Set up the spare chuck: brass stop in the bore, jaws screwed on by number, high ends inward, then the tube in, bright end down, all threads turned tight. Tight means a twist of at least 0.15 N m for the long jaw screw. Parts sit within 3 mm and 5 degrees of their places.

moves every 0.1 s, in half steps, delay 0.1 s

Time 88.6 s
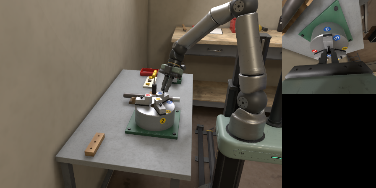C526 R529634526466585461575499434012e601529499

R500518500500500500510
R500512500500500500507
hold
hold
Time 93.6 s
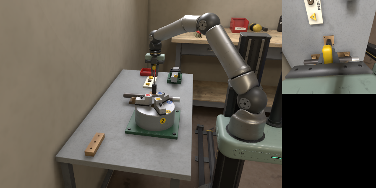C526 R521636592500600500598500480017e577550525

R481446427
R476452410500498500500
R476460404
R475466403e517468451
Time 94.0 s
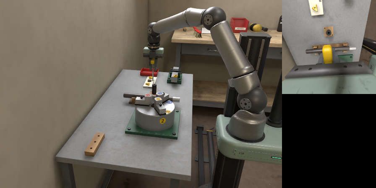C526 R516623573500600500598500480017e580541513

R475468403
R475470403
R475472400499498499500
R475474400
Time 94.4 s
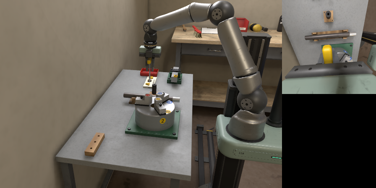C526 R511617554500600500598500481017e583535502

R475478400
R473482399
R475486400500498500500
R476496407
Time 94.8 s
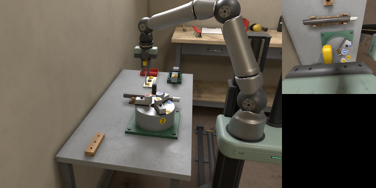C526 R505613531501600500598500481017e585532493

R478504419
R486516447
R494522476
R499516493
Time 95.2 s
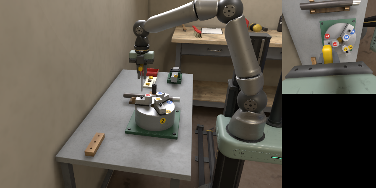C526 R501615517501600500598499482017e584532490

R499506499
hold
hold
R500508500500498500500
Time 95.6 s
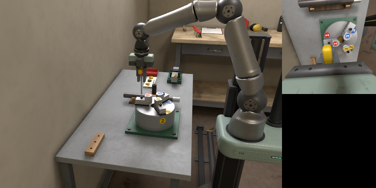C526 R501616516500600500598500482017e583532490

R500518500501496501500
R500522500
R500518500500506500500
R500512500500548500500e496502504
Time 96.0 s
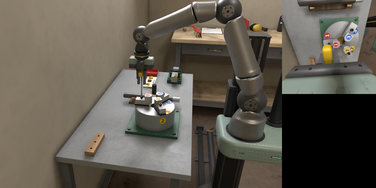C526 R501620516500600501598500482017e583533491

R500504500500592500500
R500504500500612500500
R500504500500616500500
R501504499500616500500
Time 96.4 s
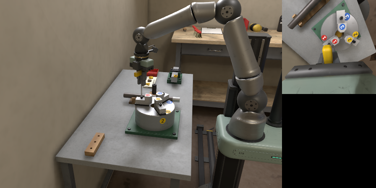C526 R501620516501600501557500418017e582533489

R500504500500614500500
R499504499500614500500
R499504499500616500500
R499504499500616500500e497502494
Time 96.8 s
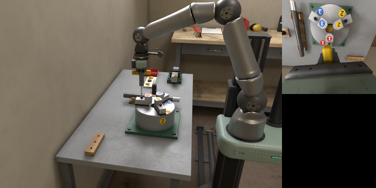C526 R501621516501600500474500404017e580533486

R500504500499616501500
R500504500499616501500
R499504499500616500500
R499504499500616500500
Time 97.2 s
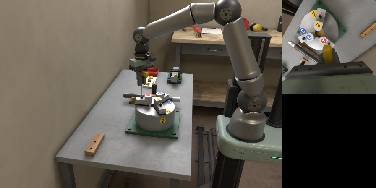C526 R501621516500600500409500459017e580533484

R500504500499616501500
R500504500499614501500
R499504499500614500500
R499504499500616500500e495502491
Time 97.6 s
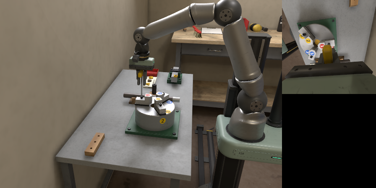C526 R501621516500600500410500544017e579533480

R500504500500616500500
R500504500499616501500
R500504500500606500500
R500504500500566500500
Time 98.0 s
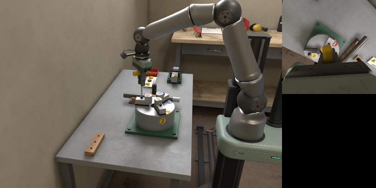C526 R501621516499600500474500597017e578533477

R500504500500524500500
hold
hold
R500486500500488500500
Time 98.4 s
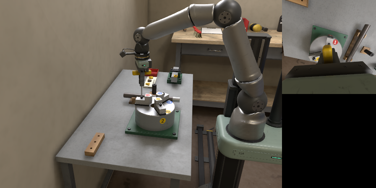C526 R501621516499600500484500599017e578533477

R500472500500472500500
R500476500500438500500
R500492500500404500500
R500498500500390500500
